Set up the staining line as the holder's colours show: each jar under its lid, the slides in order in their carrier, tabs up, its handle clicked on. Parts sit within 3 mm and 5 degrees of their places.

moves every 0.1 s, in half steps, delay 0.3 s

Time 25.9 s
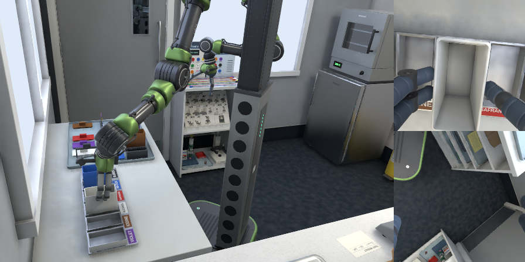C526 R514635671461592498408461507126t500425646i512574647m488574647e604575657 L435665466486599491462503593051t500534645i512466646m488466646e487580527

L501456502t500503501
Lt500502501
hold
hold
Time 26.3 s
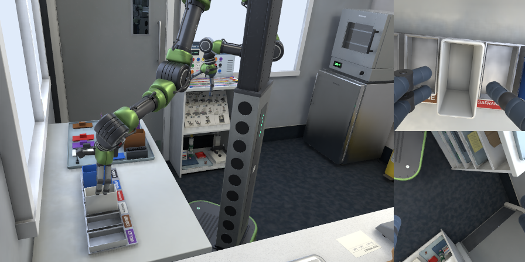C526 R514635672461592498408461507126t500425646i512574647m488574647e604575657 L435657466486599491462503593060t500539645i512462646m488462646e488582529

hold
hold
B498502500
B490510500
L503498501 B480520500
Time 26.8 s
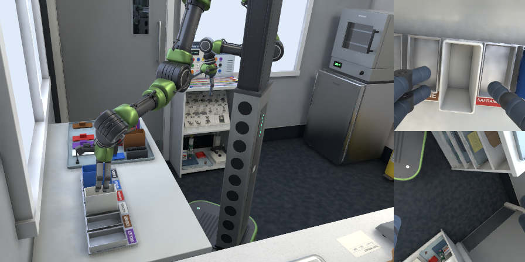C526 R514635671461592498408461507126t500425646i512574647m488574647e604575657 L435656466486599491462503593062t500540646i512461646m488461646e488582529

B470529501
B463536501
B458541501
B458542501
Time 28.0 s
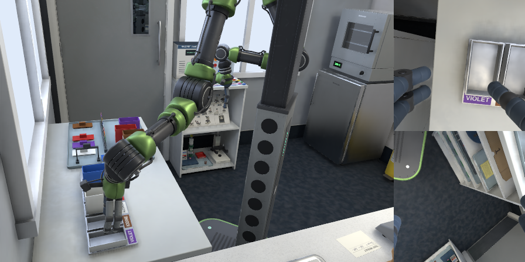C526 R532635627460592498408461506126t500425646i512574647m488574647e621575613 L454656421485599491462503592062t500540646i512461646m488461646e506582486

hold
hold
hold
hold
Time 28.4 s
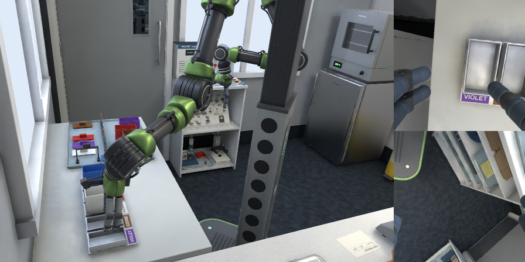C526 R531636629461592497408461507126t500425646i512574647m488574647e621575614 L453655423486599490462503592062t500540646i512461646m488461646e506582486

hold
hold
hold
hold
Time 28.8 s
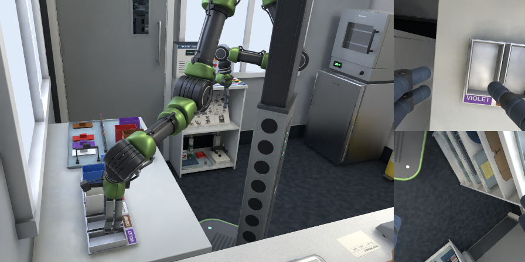C526 R531635628461592498408461506126t500425646i512574647m488574647e621575614 L453656421486599491462503592062t500540646i512461646m488461646e506582486

hold
L502496506500502500500t500501500i500499500m500499500
L499486530500508500500t500509500i500491500m500491500
L497478563499518503500t500518500i500482500m500482500
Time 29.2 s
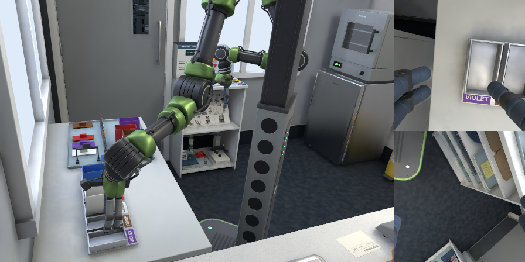C526 R531635628461592497408461506126t500425646i512574647m488574647e621575614 L453655422486599491462503592062t500540646i512461646m488461646e506582486

L494480605499530503500t500523500i500477500m500477500
L492486637500538504500
L490494654500544504500
L491496661500546506500
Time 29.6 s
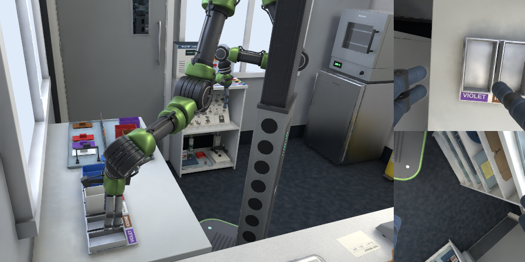C526 R531635628461592498408461506126t500425646i512574647m488574647e621575614 L453654427485598491467503594086t500552646i512449647m488449647e508585493

L491498663498546507500
L491500663497546510500
L491500663497544510500
L491500663497544510500
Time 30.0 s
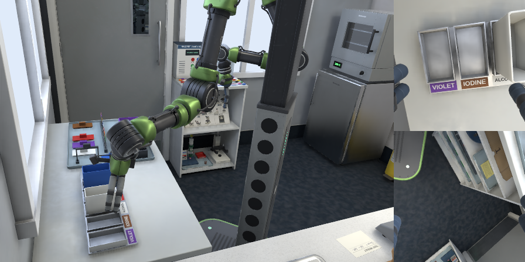C526 R531635628461592497408461506126t500425646i512574647m488574647e621575614 L451652452480598495490503599111t500565646i512437647m488437647e514590509

L491498663501546508500
L491498663502548506500
L489500662504550505500
L489500662505552502500
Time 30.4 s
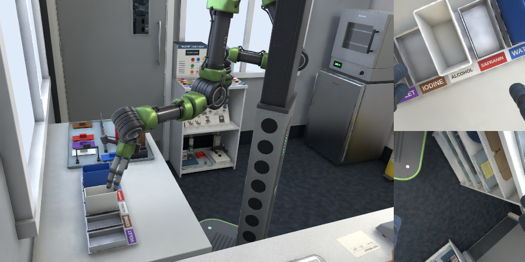C526 R531635628461592497408461506126t500425646i512574647m488574647e621575614 L449652478475597498515506599111t500565646i512436647m488436647e524592522

L489500662507552502500
L489500662506552500500
L489500662507550502500
L488500660505550502500
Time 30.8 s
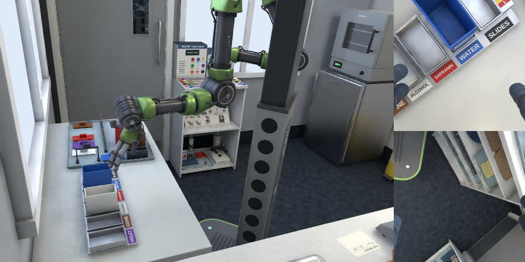C526 R531635628461592497408461506126t500425646i512574647m488574647e621575614 L447652502473596505539506592111t500565646i512436647m488436647e529592526

L489500662505548502500
L487500662506548504500
L485500663508548503500
L487500662508548503500
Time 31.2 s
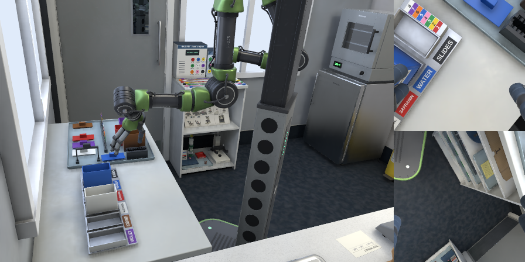C526 R531635628461592497408461506126t500425646i512574647m488574647e621575614 L446652528476596515563504577111t500565646i512436647m488436647e531591525

L485498663507548502500
L485502659507546502500
L487518636505540502500
L492534604504532500500
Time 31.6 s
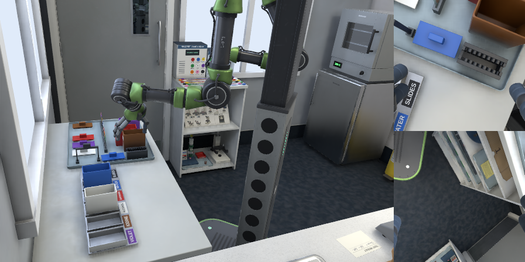C526 R531635628461592497408461506126t500425646i512574647m488574647e621575614 L443653554480595523582503558111t500565646i512436647m488436647e526592523

L495532564
hold
hold
hold
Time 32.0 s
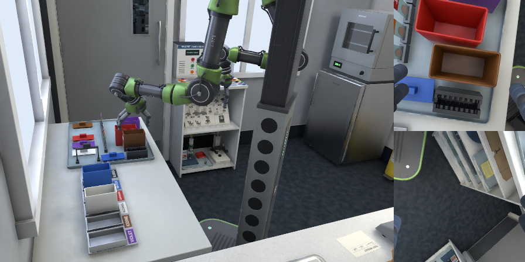C526 R531636628461592497408461506126t500425646i512574647m488574647e621575614 L442655578485594530593503537111t500565646i512436647m488436647e515591527

hold
hold
L500500500
L500504500
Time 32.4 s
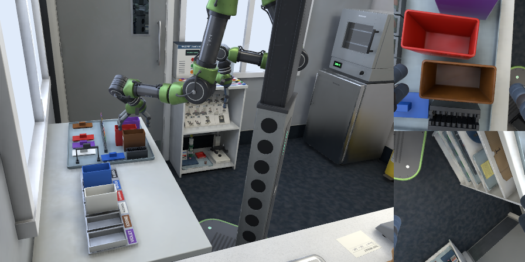C526 R531635628461592497408461506126t500425646i512574647m488574647e621575614 L441657581487594531594502534111t500565646i512436647m488436647e512591528

L497520499501500502500
L497538499
L497546499
L499542498t500497500i500504500m500504500
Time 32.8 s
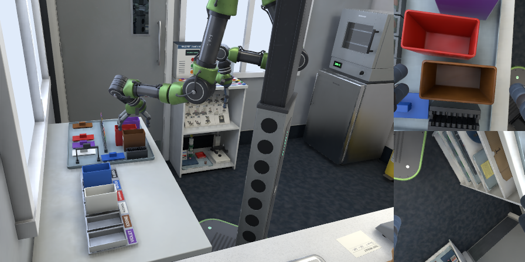C526 R531636628461592497408461506126t500425646i512574647m488574647e621575614 L441658582487594531594502534111t500565646i512436647m488436647e512591528

L502530499t500496500i500505500m500505500
L502520499t500496500i500505500m500505500
Lt500496500i500505500m500505500
Lt500496500i500505500m500505500
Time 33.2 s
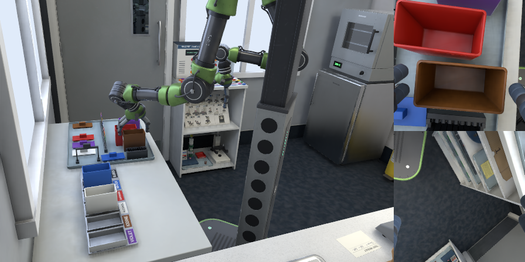C526 R531635628461592497408461506126t500425646i512574647m488574647e621575614 L441665581486594532594503534108t500563646i512438647m488438647e510590529

Lt500496500i500505500m500505500
Lt500501500i500501500m500505500
Lt500496501i500504501m500504501
Lt500486501i500511501m500510501
Lt500476500i500517501m500516501
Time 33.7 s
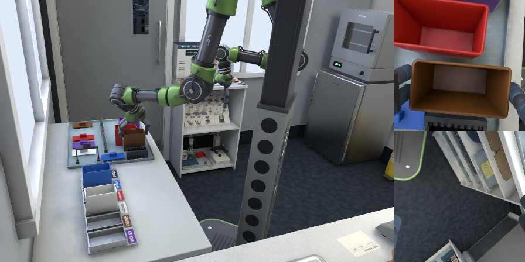C526 R531636628461592497408461506126t500425646i512574647m488574647e621575614 L441667582486594532594503534098t500559646i512444646m488445646e510590529

Lt500475500i500518501m500518501
L503498497t500475499i500520500m500520500
hold
Li500521500
L502500499
hold
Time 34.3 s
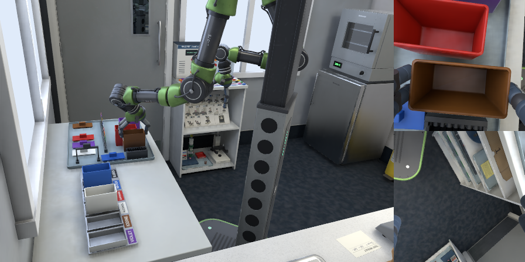C526 R531636628461592497408461506126t500425646i512574647m488574647e621575614 L441667581486594532594503534094t500556646i512445647m488445647e510590529

hold
L502470499
L501438497500498500500
L502396493500494500500
L503368481500488500500
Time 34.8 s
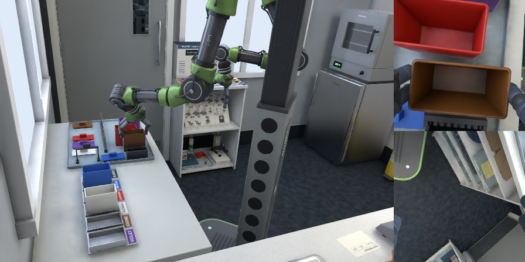C526 R531636628461592497408461506126t500425646i512574647m488574647e621575614 L441667581486594532594503534094t500556645i512445647m488445647e510590529

L504356455500470500500
L505364427500450500500
L508398396500428500500
L508436374500412500500
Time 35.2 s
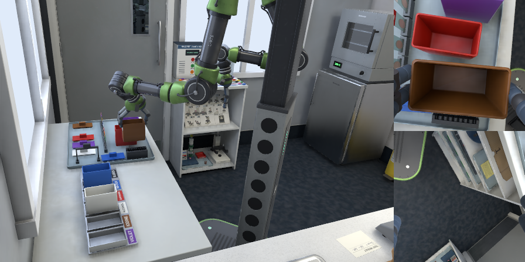C526 R531636628461592497408461506126t500425646i512574647m488574647e621575614 L441650580484594531593503538094t500556645i512445647m488445647e513591527

L509468359500404500500
L507486355500400500500
L505494356500398500500
L503498357500396500500
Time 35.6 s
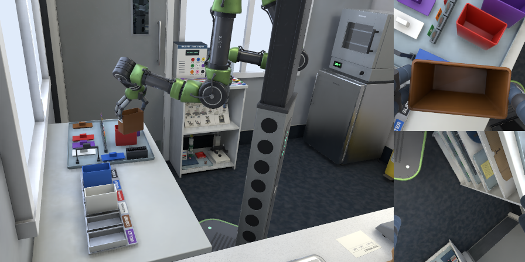C526 R531636628461592497408461506126t500425646i512574647m488574647e621575614 L441635563474594522571503571094t500556645i512445647m488445647e525592523

L503500357498396501500
L503500357498396501500
L503500355498398501500
L501502356498398501500
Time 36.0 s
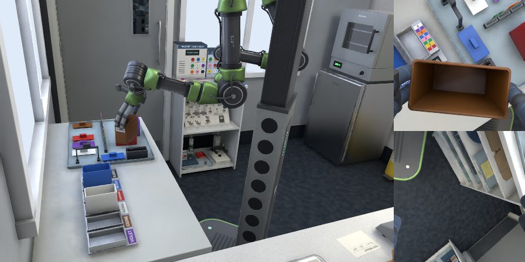C526 R531635628461592497408461506126t500425646i512574647m488574647e621575614 L441633539466594505522502598094t500556645i512445647m488445647e540590524

L500500354498396501500
L500502354498396501500
L497500353498396501500
L497500353496398501500
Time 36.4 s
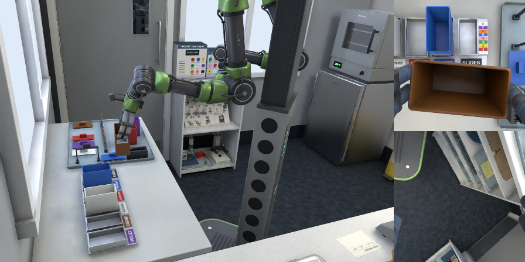C526 R531635628461592497408461506126t500425646i512574647m488574647e621575614 L442633516469594486465502594094t500556645i512445647m488445647e547589529

L496500353496398501500
L497500353496398501500
L495500351498396501500
L494500350497396499500
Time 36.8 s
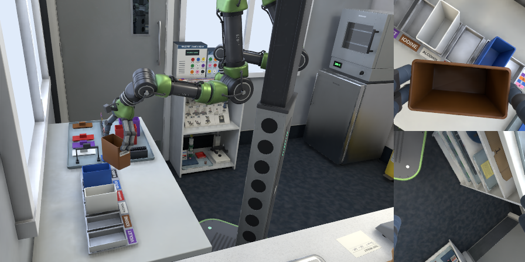C526 R531635628461592497408461506126t500425646i512574647m488574647e621575614 L442634489484594470416503554094t500556645i512445647m488445647e543589532

L494500350497396499500
L494508354497402499500
L496550386496424501500
L497596426496450501500
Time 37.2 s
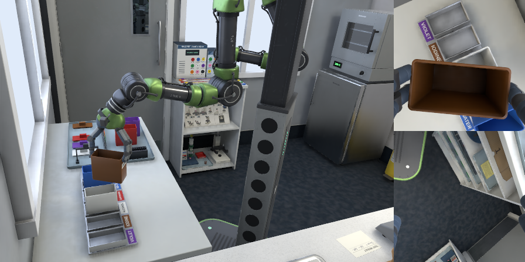C526 R531635628461592497408461506126t500425646i512574647m488574647e621575614 L442634468501594466400503506094t500556645i512445647m488445647e535591529

L500624463
L500620485497490499500
L503586497
hold
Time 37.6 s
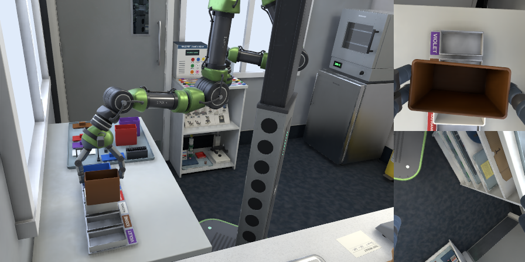C526 R531635628461592497408461506126t500425646i512574647m488574647e621575614 L441646450515594469407503464094t500556645i512445647m488445647e522592521

hold
hold
hold
hold
